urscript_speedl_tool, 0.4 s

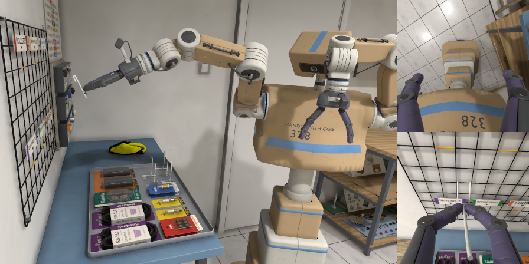R -292 108 747, -85 42 -31, -34 0 94, 0, tips 0 -7 146, 0 9 147. L 418 227 815, 0 100 0, -100 0 9, 126, tips 0 75 146, 0 -74 147. Base. Camera 566, 2 28 96, 100 -7 0

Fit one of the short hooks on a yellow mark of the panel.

speedl(in_tool([0.122, -0.099, 0.104, 0.02, 0.46, 0.01]), a=5) # right
rq_move(254) # right
set_thumb([0.000, 0.000, 0.000]) # right
set_index([0.000, 0.000, 0.000]) # right
speedl(in_tool([0.000, 0.000, 0.000, 0.00, 0.00, 0.00]), a=5) # left
rq_move(0) # left
set_thumb([0.000, 0.000, 0.000]) # left
set_index([0.000, 0.000, 0.000]) # left
set_base([0.000, 0.000, 0.000])
